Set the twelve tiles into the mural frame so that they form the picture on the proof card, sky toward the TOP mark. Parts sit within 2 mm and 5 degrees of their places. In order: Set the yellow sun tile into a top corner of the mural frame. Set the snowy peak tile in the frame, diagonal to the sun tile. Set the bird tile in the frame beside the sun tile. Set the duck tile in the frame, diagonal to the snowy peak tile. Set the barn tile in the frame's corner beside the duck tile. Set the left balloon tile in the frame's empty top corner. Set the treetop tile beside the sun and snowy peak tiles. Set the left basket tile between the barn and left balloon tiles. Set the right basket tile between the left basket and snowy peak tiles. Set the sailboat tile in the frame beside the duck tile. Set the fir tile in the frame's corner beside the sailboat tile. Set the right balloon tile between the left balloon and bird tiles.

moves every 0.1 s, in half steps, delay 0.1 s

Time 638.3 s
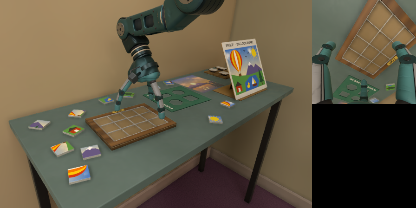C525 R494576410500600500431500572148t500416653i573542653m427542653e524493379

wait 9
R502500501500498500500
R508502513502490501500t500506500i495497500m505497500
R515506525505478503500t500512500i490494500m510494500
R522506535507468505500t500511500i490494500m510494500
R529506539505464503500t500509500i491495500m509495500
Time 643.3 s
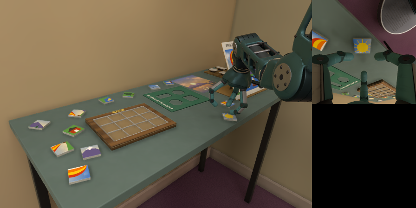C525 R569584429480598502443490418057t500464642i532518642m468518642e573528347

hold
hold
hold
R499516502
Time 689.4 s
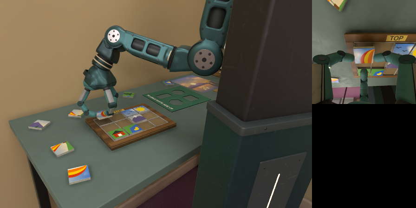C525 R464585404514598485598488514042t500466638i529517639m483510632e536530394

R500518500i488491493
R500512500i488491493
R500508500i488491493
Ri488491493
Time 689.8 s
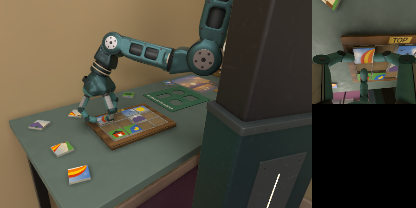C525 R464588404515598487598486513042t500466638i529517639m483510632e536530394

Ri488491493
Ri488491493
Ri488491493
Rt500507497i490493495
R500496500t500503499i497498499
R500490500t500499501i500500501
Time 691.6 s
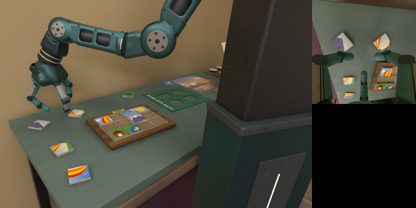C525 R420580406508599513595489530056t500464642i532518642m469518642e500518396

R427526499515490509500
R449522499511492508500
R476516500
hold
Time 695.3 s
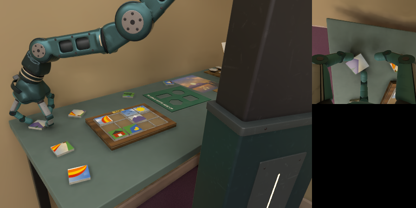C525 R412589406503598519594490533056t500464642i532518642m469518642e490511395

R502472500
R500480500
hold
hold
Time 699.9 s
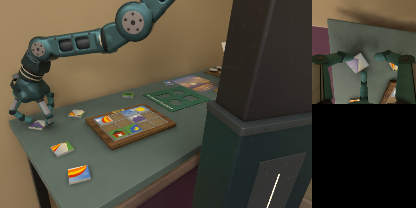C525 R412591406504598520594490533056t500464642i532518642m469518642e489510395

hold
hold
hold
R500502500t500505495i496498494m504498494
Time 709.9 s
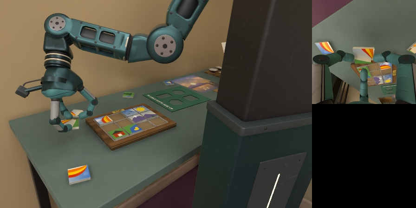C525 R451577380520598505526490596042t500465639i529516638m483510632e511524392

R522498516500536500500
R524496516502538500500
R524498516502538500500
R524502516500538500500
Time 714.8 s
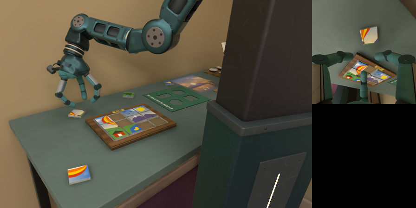C525 R441579419521598496567489574057t500463642i532518642m469518642e500516410

R477530524500478502500
R490520512502488502500
hold
hold
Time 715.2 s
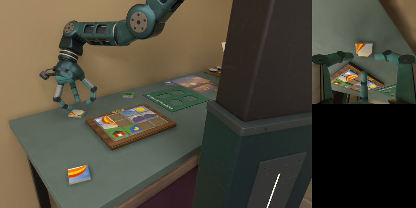C525 R437584423520598499556490582057t500463642i532518642m469518642e495511413

R502500500500500500500
R500500500
hold
hold
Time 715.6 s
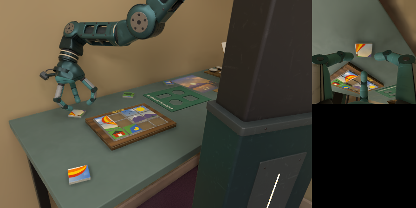C525 R437584423520598499556490582057t500463642i532518642m469518642e495511413

hold
R506516499
R510530500
R508532499
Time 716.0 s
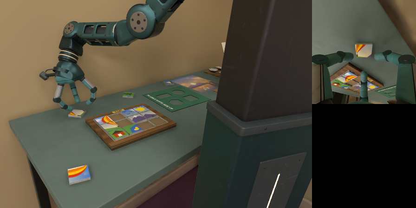C525 R438587423520598499556490582057t500463642i532518642m469518642e495511413

R502522500
R500516500
R500512500
hold
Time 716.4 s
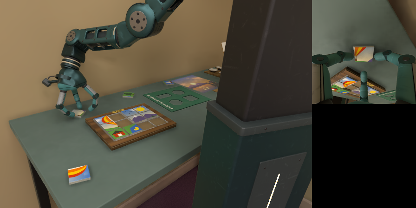C525 R438591423520598499556490582057t500463642i532518642m469518642e494511413

hold
hold
Rt500505495i495497495m504498495
R500502500t500506494
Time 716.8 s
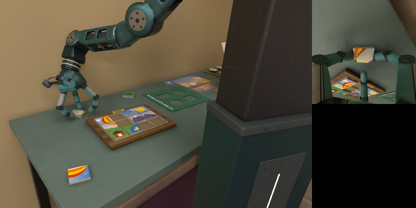C525 R438591423520598499556490582051t500466640i530517640m471517640e494510414

Rm504498495
R500502500t500501499i501500500m503498498
Rt500500503i496498499m502499500
R500500500t500503502i492495497m505497499
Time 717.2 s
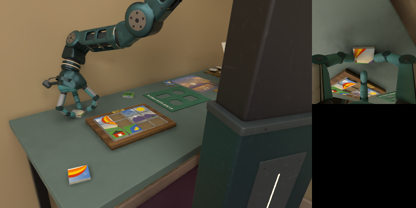C525 R438592423520598499556490582048t500466639i529517638m474515637e494510414

R500492500t500507500i488493495m508496497
R500486500t500508498i490494495
R500478500t500511492i489493493m506496495
R502472498t500512491m503498497
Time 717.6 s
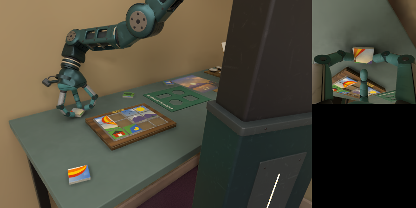C525 R438588423520598499556490582042t500465640i528516638m482510632e495511413

R509464495498508498500t500511492
R520458489498516498500
R538456482500526498500
R554460473500532500500
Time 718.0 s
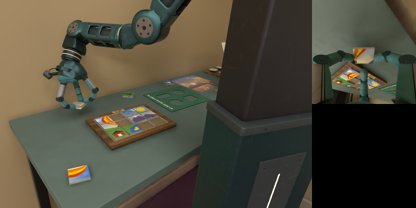C525 R442581421520598496564490576042t500466639i529517638m483510632e502517410

R564472469500536500500
R571484466500538500500
R573496464500540498500
R573500464500540500500
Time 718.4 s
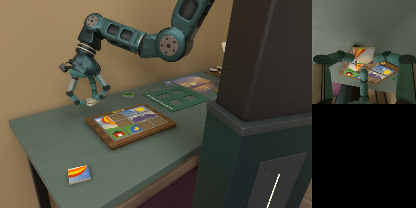C525 R458577413518598491584490553042t500466639i529517638m483510632e520526402

R571502464500538500500
R573504464500538500500
R575512465500538500500
R575520465500536500500
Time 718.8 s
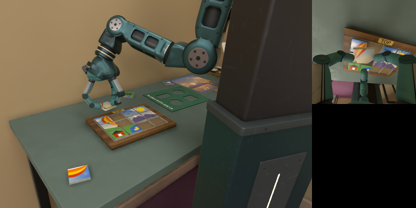C525 R473578406514598486595490529042t500466639i529517638m483510632e539530394

R566526471500530500500
R551528477500524498500
R529518487500514498500
hold
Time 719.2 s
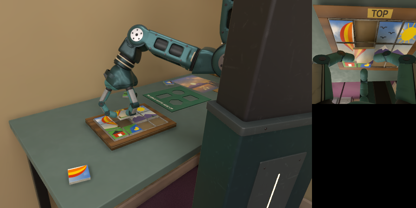C525 R482583401512598484598490514042t500466639i529517638m483510632e553530388

hold
R500502502500500500500
hold
R500500500
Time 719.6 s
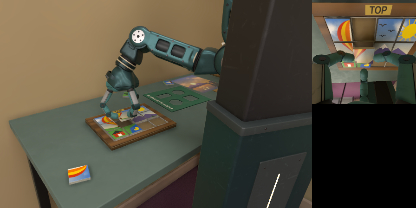C525 R482583402512598484598490514042t500466639i529517638m483510632e553530388

R500500500
R500510500500502498500
R498522502
R498522502502502498500
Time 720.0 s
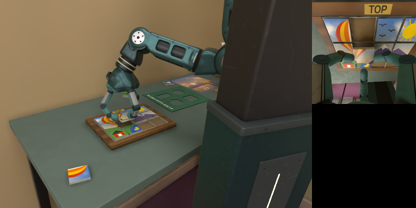C525 R482585402513598484598489513042t500466639i529517638m483510632e553530388

R498516500
R500510500
R500508500
hold
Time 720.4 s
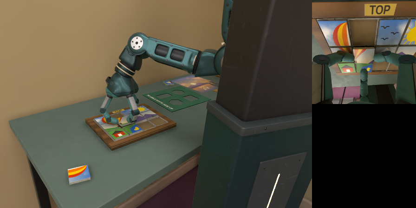C525 R482588402513598485599489513042t500466639i529517638m483510632e553530388

R500502500
hold
hold
R500494500t500508496i491494496
R500490500t500503499i497498499
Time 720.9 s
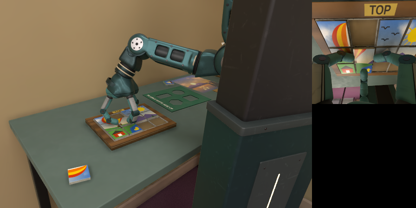C525 R482588402513598485599489513042t500466639i529517638m483510632e553530388

R500484500t500499501i500500501
R501480504500502500500t500498502i501501502m499501500
R505472527502506500500t500498502i502501503m498501500
R513466553504512499500t500496505i504502506m491505504
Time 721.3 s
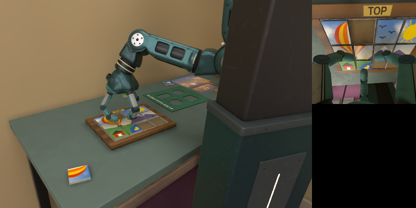C525 R482584404513598485599489511044t500464640i530518640m482510632e553530388

R519462578506516499500t500499502i502501503m488507509
R524466596507520497500i500500501m489506509
R526478604509522495500i499499498m493504506
R528488606509522495500
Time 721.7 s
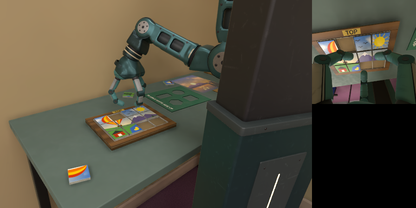C525 R487577425512599489599487495055t500464642i532518642m470517641e548530388

R530498607509520495500i500500499m498501501
R530502607509520495500
R532504605511522496500
R532500605511522498500
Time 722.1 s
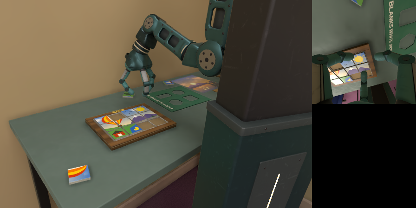C525 R494577447513599492597486479056t500464642i532518642m469518642e542530394

R534498606509522497500
R534496606509520495500
R534498606509520495500
R536500606511520498500
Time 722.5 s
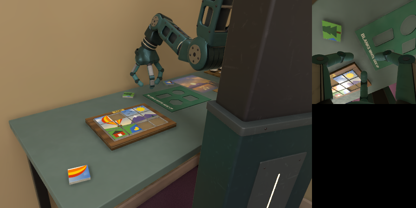C525 R501576469514599496592485464056t500464642i532518642m469518642e537529405

R536502604511522498500
R539502602509522495500
R539500602509520495500
R541496603509520497500
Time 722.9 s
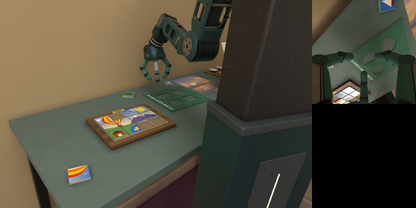C525 R509577490516599499585486450056t500464642i532518642m469518642e535526418

R543498601511520498500
R543502601511522498500
R546516597511522498500
R547526590509520497500
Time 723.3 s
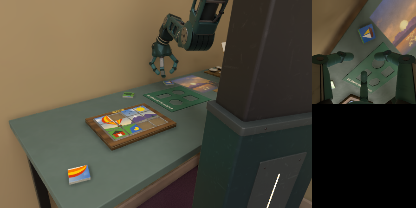C525 R517578509517598502577488438056t500463642i532518642m469518642e535520432

R544534571509518497500
R536532551509514497500
R522522526506508499500
hold
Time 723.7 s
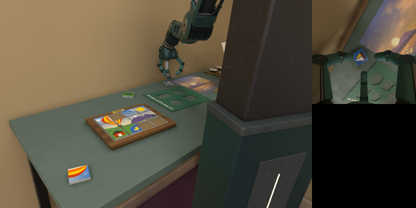C525 R525584520519598505570490430056t500464642i532518642m469518642e536515441

hold
hold
hold
hold
R502516498
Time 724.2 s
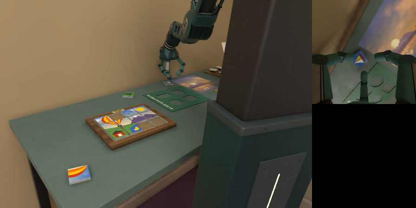C525 R525584520519598505570490430056t500464642i532518642m469518642e537515440

R507530497500502498500
R507532497
R502522500
R500516500
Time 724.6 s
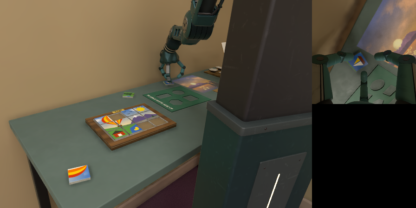C525 R526589520520598505570490429056t500464642i532518642m469518642e537514441

R500512500
hold
hold
hold
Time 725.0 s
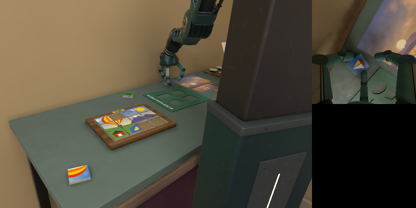C525 R526591520520598505570490429056t500464642i532518642m469518642e536514442

R500502500t500505495i495497495m504498495
Rt500505494
R500502500m504498495
Rt500501500i501500500m499500500
Rt500500503i498499499m504498499
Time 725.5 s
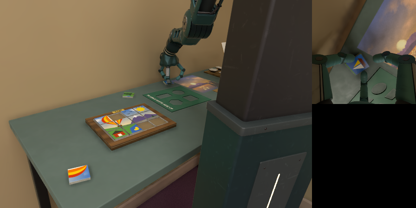C525 R526591520520598505570490429049t500467637i527516637m471517637e536514442

Rt500504502i494496498m508495498
R500494500t500507499i490495496m511493495
R500488498m510494496
R500478500t500511492i494496496m511493494
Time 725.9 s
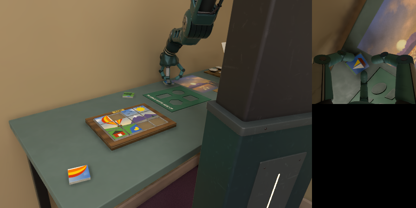C525 R526591520520598505570490429044t500465641i521512635m472516638e537514441

R500470500500498500500t500512491
R499456496500490500500t500511492
R500444490500478500500
R499434484500468500500
